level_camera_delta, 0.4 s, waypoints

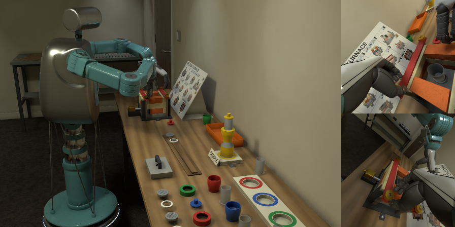R -124 553 1937, 0 100 0, 4 0 100, 26, tips 15 26 124, 21 66 125, 4 67 125. L -62 553 2121, 0 100 0, -95 0 30, 25, tips 15 -26 124, 21 -66 125, 4 -67 125. Base. Camera 699, 0 32 95, 100 1 0

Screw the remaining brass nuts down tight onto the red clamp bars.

R456499477500500500499t500499500i500500499m500500500 L491499547500500499501t502499500i500498500m500500500
